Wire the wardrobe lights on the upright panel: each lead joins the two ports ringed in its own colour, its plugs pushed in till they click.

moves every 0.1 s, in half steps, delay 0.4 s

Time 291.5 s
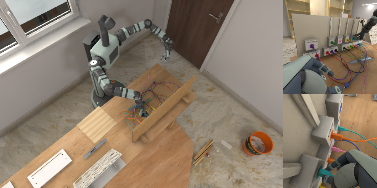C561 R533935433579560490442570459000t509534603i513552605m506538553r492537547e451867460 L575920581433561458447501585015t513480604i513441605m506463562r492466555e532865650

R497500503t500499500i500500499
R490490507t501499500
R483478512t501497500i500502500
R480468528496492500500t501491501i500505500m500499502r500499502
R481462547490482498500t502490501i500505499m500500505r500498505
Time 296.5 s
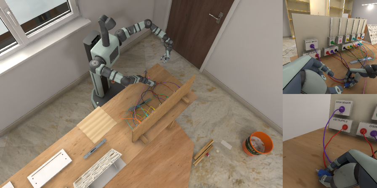C561 R555967543543574551576500435001t514530605i514550606m506537562r492534555e482884494 L575920581433561458447500585015t513480604i513441605m506463562r492466555e532864650

R458408438518532501500t501511497i499488496m500500497r500500498
R448416420520538502500t503512496i501486495r500500498
R442428410520540502500t503515495i502484494m500500497r500500498
R439442402520540502500t503517494i503483493r500500498
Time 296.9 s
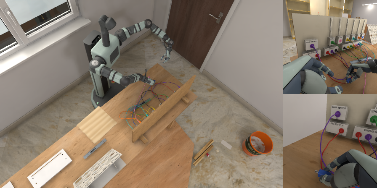C561 R553955540547573550571503430000t512531605i515550606m506537558r492534552e478876486 L575920581433561458447500585015t513480604i513441605m506463562r492466555e532864650

R437452399522540501500t503519493i503482493m500500498r500501498
R435460395523542503500t503520492i504481492m500501498r500501498
R434468391521542504500e428488448
R435474389521540504500r500501499
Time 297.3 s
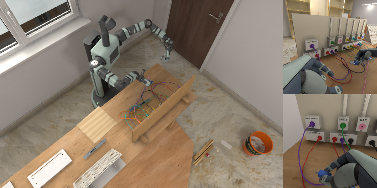C561 R542939522559566546550515415001t512530605i513550606m506537555r492534550e467871471 L575920581433561458447500585015t513480604i513441605m506463562r492466555e532864650

R435480389520538502500
R436482390520538502500t502517494i503483494r500501499
R437488390520538502500t502512496i502488496
R439490389520540502500t502510497i502490497
